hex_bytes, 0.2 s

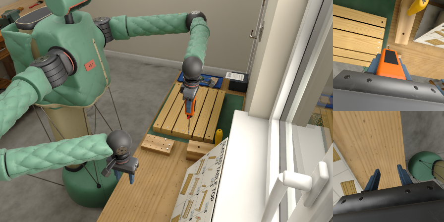R -165 877 635, 0 100 0, -95 0 31, 48. L 109 758 942, 1 100 0, -32 0 -95, 42. Base. Camera 1009, 0 64 77, 100 0 0

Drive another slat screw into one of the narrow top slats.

8008008008008008009169FC6DE805800800800B53800800800
